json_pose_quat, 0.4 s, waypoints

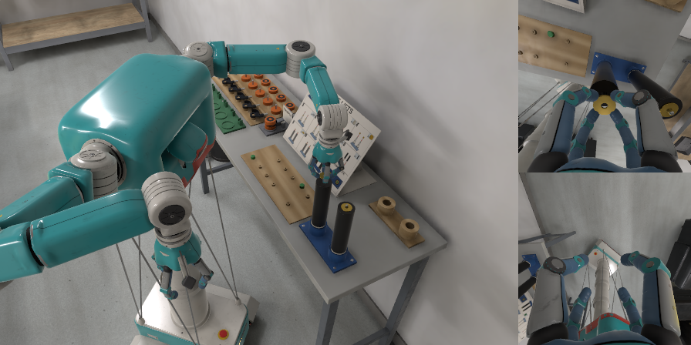R 308 -402 437, 0 0 -100, -100 8 0, 62, tips 0 -38 123, 38 0 123, 0 38 123, -38 0 123. L 485 153 266, 0 0 -100, 97 24 0, 27, tips 0 20 123, 21 0 123, 0 -20 123, -20 0 123. Base. Camera 592 -782 1120, -24 70 -67, 95 31 -1
{"right": {"position": [0.308, -0.402, 0.437], "rotation": [0.001, -0.677, 0.736, -0.001], "gripper": 0.062, "thumb": [0.000, -0.038, 0.123], "index": [0.038, 0.000, 0.123], "middle": [0.000, 0.038, 0.123], "ring": [-0.038, 0.000, 0.123]}, "left": {"position": [0.485, 0.153, 0.266], "rotation": [0.001, 0.615, 0.789, 0.002], "gripper": 0.027, "thumb": [0.000, 0.020, 0.123], "index": [0.021, 0.000, 0.123], "middle": [0.000, -0.020, 0.123], "ring": [-0.020, 0.000, 0.123]}, "base": [0.000, 0.000, 0.000]}

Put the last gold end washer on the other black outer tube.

{"right": {"position": [0.309, -0.401, 0.437], "index": [0.039, 0.000, 0.123], "middle": [0.000, 0.039, 0.123]}, "left": {"position": [0.485, 0.153, 0.250], "rotation": [0.001, 0.615, 0.788, 0.002], "gripper": 0.012, "thumb": [0.000, 0.019, 0.122], "index": [0.020, 0.000, 0.123], "middle": [0.000, -0.017, 0.121], "ring": [-0.018, 0.000, 0.122]}, "base": [0.000, 0.000, -0.001]}
